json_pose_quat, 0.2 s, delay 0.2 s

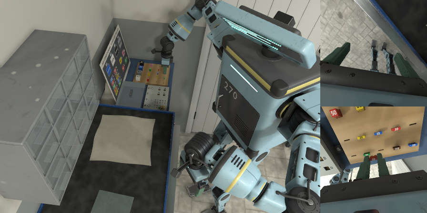R 124 -614 49, 0 0 -100, -50 -87 0, 19. L 414 207 252, 0 0 -100, 0 -100 0, 110. Base. Camera 727 544 1098, -31 -61 -73, -91 41 5
{"right": {"position": [0.124, -0.614, 0.049], "rotation": [0.000, 0.966, -0.259, -0.002], "gripper": 0.019}, "left": {"position": [0.414, 0.207, 0.252], "rotation": [0.000, -1.000, -0.001, 0.000], "gripper": 0.110}, "base": [0.000, 0.000, 0.000]}

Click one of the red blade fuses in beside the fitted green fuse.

{"right": {"position": [0.177, -0.533, 0.060], "rotation": [0.000, 0.966, -0.259, -0.003], "gripper": 0.000}, "left": {"position": [0.415, 0.208, 0.251]}}
